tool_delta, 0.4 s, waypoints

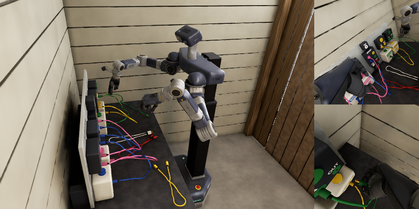R -344 802 1531, -13 87 -47, -30 42 86, 8, tips 15 35 124, 24 59 126, 7 58 125, -10 43 56, -22 42 51. L -37 627 1011, -17 96 21, 96 22 -20, 12, tips 15 -28 124, 16 -66 125, 6 -44 75, -10 -40 66, -21 -39 59. Base. Camera 1014, 1 51 86, 100 -2 0

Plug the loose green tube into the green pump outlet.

R530489495499506510492t503521492i498488496m499490496r500500500l501499500 L500500500500500500499t500500500i500500500m500500500r500500499l501500499 B500500500
